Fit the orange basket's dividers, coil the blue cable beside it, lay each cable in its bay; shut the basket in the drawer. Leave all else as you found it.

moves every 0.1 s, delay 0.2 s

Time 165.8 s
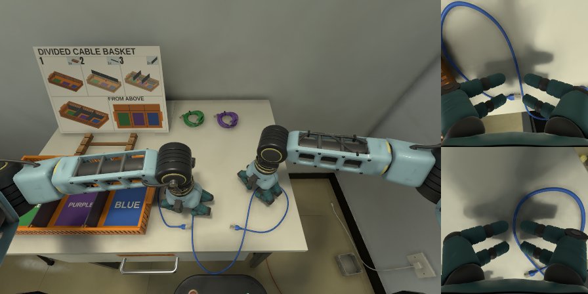C552 R525641317499600499568500426022t519481609i519520609m481520609r481480609e595569289 L476636303500600499600500499023t519520609i519480609m481480609r481520609e401579286 E500552

hold
L500500499
L500500499
hold
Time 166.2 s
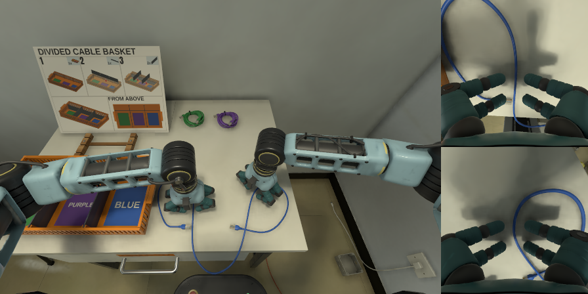C552 R525641317500600500569500427026t519479609i519521609m481521609r481479609e595569290 L476636303500600499600500509023t519520609i519480609m481480609r481520609e402580286 E500552

hold
R501501500500498500500t500501500i500498499m500498500r500502500 L501508503t500499500i500501500m500501500r500499500
R501502500500497500500t500503498i500494497m500495498r500505498 L502515506501501500500
R501504500500497500500t500502499i500497498m500498499r500502499 L501518506
R500505500t500504498i500494497m500494497r500506497 L500515504501501500500
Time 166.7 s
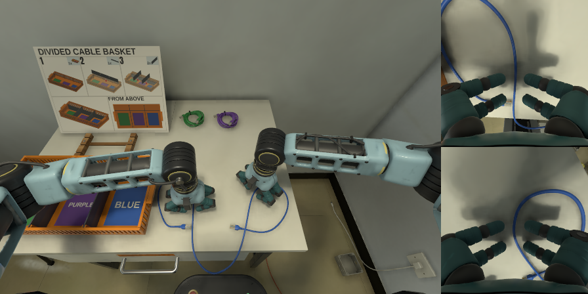C552 R526642318500600500570500429021t519481608i519518608m481519608r481482608e595570290 L477640305500600500600500509022t519519609i519481609m481481609r481519609e403581286 E500552

R500504499t500500501i500502501m500501501r500499501 L500510501
R500502499501499500500i500502502
Rr500497502
L500501499
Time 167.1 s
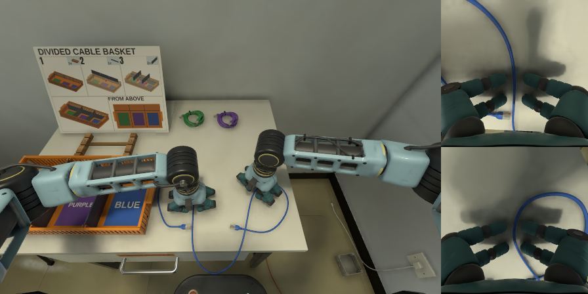C552 R526643318500600500571500430019t519482608i519517608m481518608r481483608e595570290 L477643306500600500600500508021t519519609i519481609m481481609r481519609e403582286 E500552

Rt500499501m500501501 Li500499500
Ri500502501
Rr500498501
Rt500504501i500496501m500496501r500504501 Lt500495500i500504500m500505500r500495500
hold
Rt500505500 Lt500495500i500505500
Rt500505500i500495500m500495500r500505500 Lt500495501i500504501m500504501r500496501
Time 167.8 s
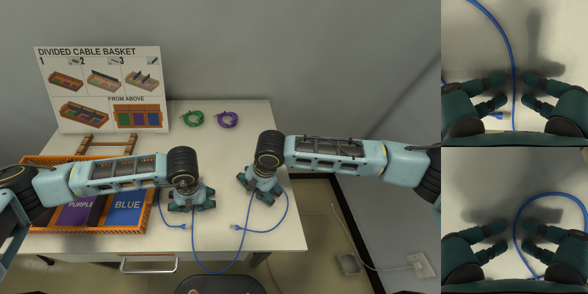C552 R526643318500600501572501430014t519485609i519515609m481515609r481485609e595570290 L477643306500600500600500508014t519515609i519484609m481485608r481515608e403582286 E500552

Rt500505500i500495500m500495500r500505500 Lt500496501i500504501m500504501r500496501
Rt500505500i500495500r500505500 Lt500495501i500504501m500504501r500496501
R500501499t500505500i500495500m500496500r500505500 L500501499t500495500i500505500m500505500r500495500
Rt500505500i500495500m500496500r500505500 Lt500495500i500505500m500505500r500495500
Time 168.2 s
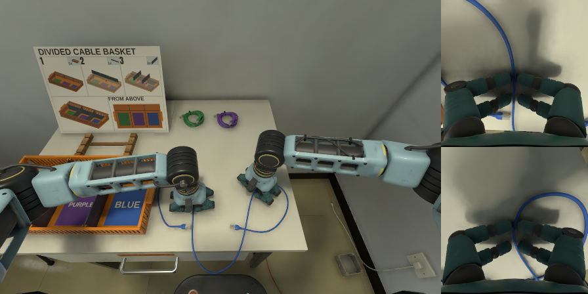C552 R526643318500600501572501430003t519491609i519510609m481510608r481490609e595570290 L477643306500600500600500508004t519509609i519489609m481489609r481511609e403582286 E500552

Rt500505501i500496501m500496501r500504501 Lt500496500i500505500m500505500r500495500
Rt500505501i500496501m500496501r500504501 Lt500495500i500505500m500505500r500495500
Rt500505500i500495500m500495500r500505500 Lt500495500i500505500m500505500r500495500
Rt500505499i500494499m500494499r500506499 Lt500495500i500505500m500505500r500495500
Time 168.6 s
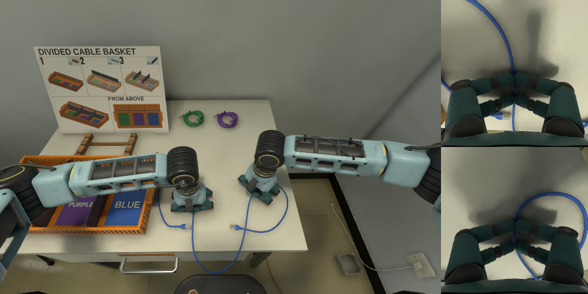C552 R526643318500600501572501430000t519495610i519508610m481508610r481493610e595570290 L477643306500600500600500508000t519505610i519492610m481493610r481507610e403582286 E500552

Rt500502498i500498498m500498498r500502498 Lt500500499i500501499m500506499r500494499
Rt500505496i500493495m500494495r500507495 Lt500497497i500504497m500503497r500497497
Rt500508493i500489491m500489491r500511491 Lt500494494i500509493m500508493r500492493
Rt500510492i500486489m500486489r500514489 Lt500491493i500513490m500512490r500488490
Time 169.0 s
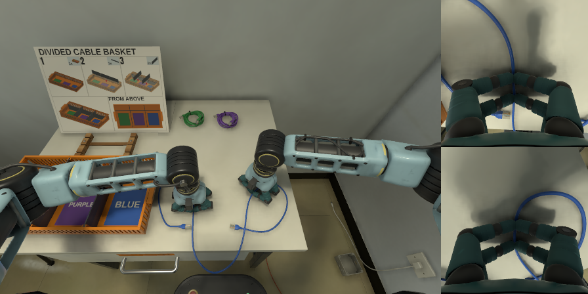C552 R526642318500600501572501430000t519495610i519508610m481507610r481494610e595570290 L477642306500600500600500508000t519505610i519492610m481493610r481506610e403582287 E500552

Rr500513489 Lt500490492i500514489m500513489r500487489
hold
Lt500491493i500513490
hold
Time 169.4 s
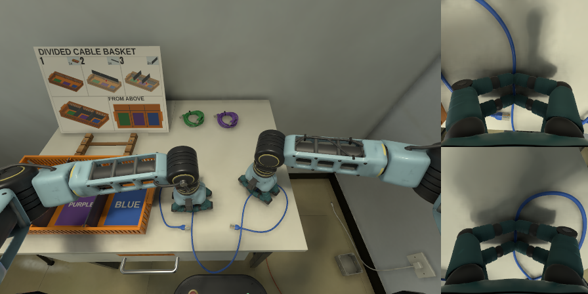C552 R526643318500600501572501430000t519496610i519508610m481507610r481494610e595570290 L477643306500600500600500508000t519504610i519493610m481494609r481506609e403582286 E500552

hold
hold
hold
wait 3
R501494499499501500500 L501493501500498500500
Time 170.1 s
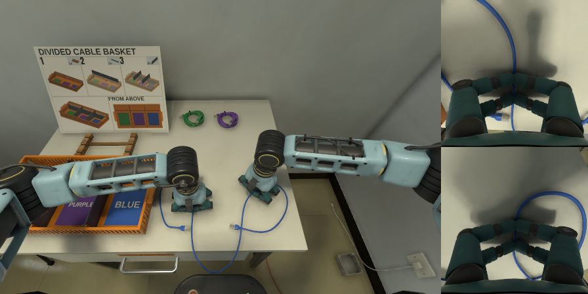C552 R526643318500600501572501430000t519496610i519508610m481506610r481494610e595570290 L477643306500600500600500508000t519504610i519493610m481494609r481506609e403582286 E500552

R503485499m500488490 L502484504500495500500
R508473500499502500500 L504472509500491500500
R514467500499504500500 L506467512500486500500
R521465500499506500500 L507465517500483500500
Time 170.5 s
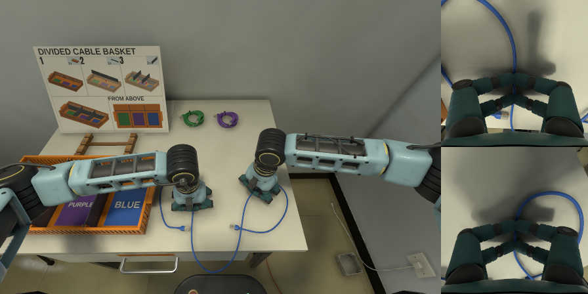C552 R526639318500600500571500430000t519496610i519508610m481506610r481494610e596568289 L477639307500600500599500512000t519504610i519493610m481494609r481506609e404581287 E500552

R525467500500507500500 L507466520500481500500
R527468500500508500500 L507467521500480500500
R528468499500510499500 L506468520500479500500
R528468499499513499500 L505469519500480500500
